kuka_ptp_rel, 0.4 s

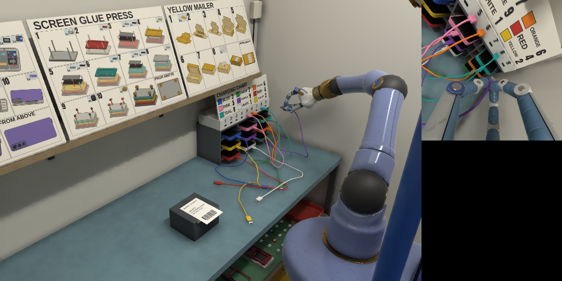R joints 83 52 43 71 28 39 -18, 562 -484 211, 84 3 -54, 27 -89 37, 6, tips 0 -15 146, 4 2 141, -9 10 145. Torso joints 460. Base. Camera -130 816 759, 59 -67 -45, -75 -66 0

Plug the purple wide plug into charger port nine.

PTP_REL {A1 -6.20, A2 7.36, A3 0.04, A4 -8.54, A5 0.84, A6 -3.62, A7 -0.60}
GRIP(0.0)
SET_middle({middle_x -1.0, middle_y -1.0, middle_z 0.6})
